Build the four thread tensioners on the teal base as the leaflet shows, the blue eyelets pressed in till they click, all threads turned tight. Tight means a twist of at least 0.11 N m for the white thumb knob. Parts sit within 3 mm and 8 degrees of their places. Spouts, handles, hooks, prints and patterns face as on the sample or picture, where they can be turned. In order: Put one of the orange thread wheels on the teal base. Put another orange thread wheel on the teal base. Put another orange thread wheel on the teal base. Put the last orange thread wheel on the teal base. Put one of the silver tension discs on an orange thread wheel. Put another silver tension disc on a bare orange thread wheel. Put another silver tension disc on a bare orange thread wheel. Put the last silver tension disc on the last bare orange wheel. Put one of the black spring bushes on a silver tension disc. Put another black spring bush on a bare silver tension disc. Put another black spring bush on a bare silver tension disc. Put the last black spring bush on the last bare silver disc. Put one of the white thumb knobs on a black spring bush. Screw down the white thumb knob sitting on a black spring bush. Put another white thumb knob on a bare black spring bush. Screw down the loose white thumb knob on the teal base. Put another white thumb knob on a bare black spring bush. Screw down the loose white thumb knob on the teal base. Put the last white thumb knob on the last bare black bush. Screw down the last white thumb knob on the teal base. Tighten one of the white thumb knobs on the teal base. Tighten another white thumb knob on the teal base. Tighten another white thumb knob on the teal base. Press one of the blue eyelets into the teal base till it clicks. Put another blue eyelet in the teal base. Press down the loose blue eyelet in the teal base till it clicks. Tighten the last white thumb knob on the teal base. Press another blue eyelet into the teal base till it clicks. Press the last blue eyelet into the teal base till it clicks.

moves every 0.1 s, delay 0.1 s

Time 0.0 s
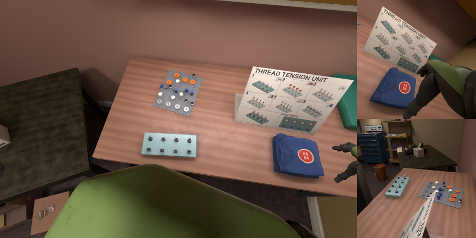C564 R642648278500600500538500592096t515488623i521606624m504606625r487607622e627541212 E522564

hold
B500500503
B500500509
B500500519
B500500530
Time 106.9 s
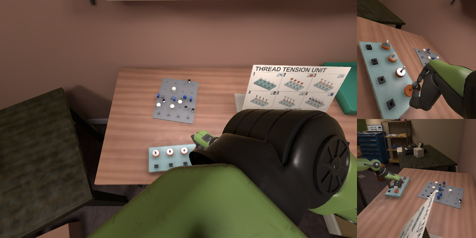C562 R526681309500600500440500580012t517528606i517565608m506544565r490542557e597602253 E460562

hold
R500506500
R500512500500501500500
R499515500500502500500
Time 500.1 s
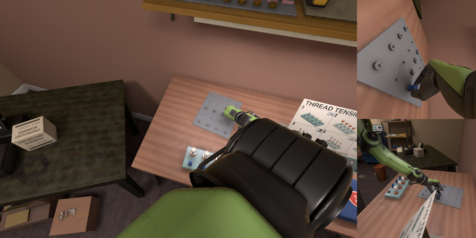C558 R582701384542579545427500569001t515535625i516558626m507544574r490540566e581612294 E460557

Rt500503499i500497499
Rt501509497i501491497m500500498r500500498
Rt502515494i503485493m500500497r500500497
Rt502517494i503484493m500500497r500500497
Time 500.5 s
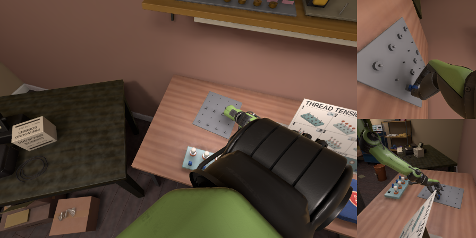C558 R582701384542579545427500568000t515537624i516556625m507544573r490540564e581612294 E460557

Rt502517493i503483493m500500497r500500497
Rt502517494m500500497r500500497
Ri503484494m500500497r500500497
Rm500500497r500500497
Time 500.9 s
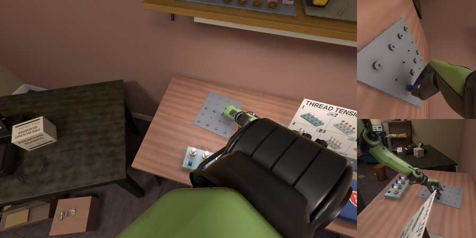C558 R582701384542579545427500568000t515537624i517555625m507544569r490540560e581612294 E460557

hold
Rm500500497r500501498
Rt501514495i500486494m500500497r500501498
Rt502512496i500488495m500500497
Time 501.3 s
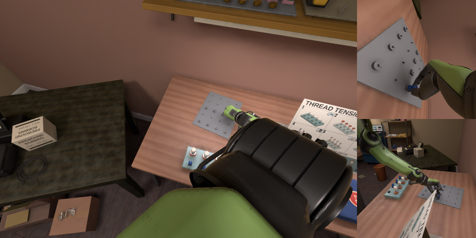C558 R582701384542579545427500568000t515537624i518555625m507544565r490541558e581612294 E460557

R500497500t502514495i501487495m500501498r500501499
R500490500500498500500i502488495m500501498
R496480497499496501500t502515495i502487495r499501499
R490471490497494502500t502516494i502485494r499501499
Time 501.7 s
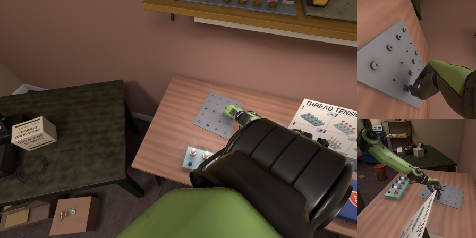C558 R581696383541579546425500566000t515537624i516555625m507545563r490542556e586608292 E460557

R480471482495496504500
R470479475493501506500t503517494i503484494
R465486472492506507500i503484493
R465489473493510507500
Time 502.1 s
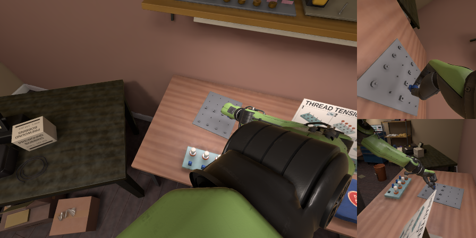C558 R569687374534586538426500567000t516538624i518555626m507545562r489543556e596598290 E460557

R469490476494513506500t502516494
R474491479495515506500
R478493481496515506500
R479494482496515505500
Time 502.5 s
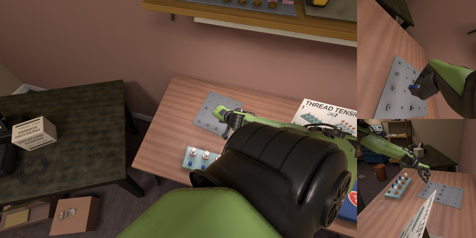C558 R557684364533592524442500581000t516538624i516555625m507545562r489543556e597598288 E460557

R477493481496515506500
R474492479496515507500
R473492478496513507500
R474492479497510507500
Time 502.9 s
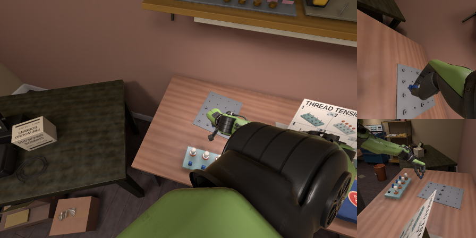C558 R546680355527595512461500592000t516538624i516555625m507545562r489543556e595603284 E460557

R479493482497507506500
R486496488498504504500
R493499493
R497500497
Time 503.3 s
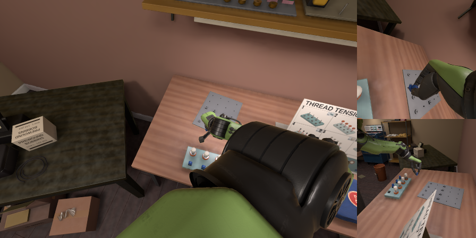C558 R539678350522597507467500595000t516538624i516555625m507545562r489543556e593606281 E460557

hold
R500500500500500501500
hold
hold
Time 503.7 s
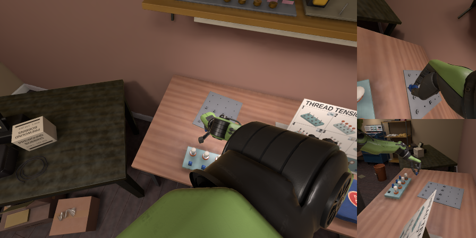C558 R539678349521597507467500595000t516538624i516555625m507545562r489543556e593606281 E460557

B500500498
B500500490
B500500477
B500500465
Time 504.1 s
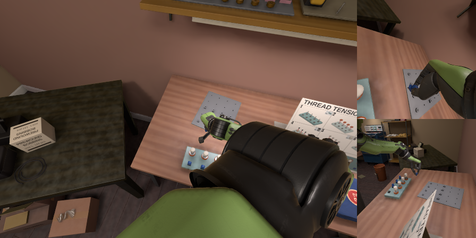C558 R539678349521597507467500595000t516538624i516555625m507545562r489543556e593606280 E460557

R501500499 B500500455
B500500446
R501499499 B500500437
R501499500 B500500431
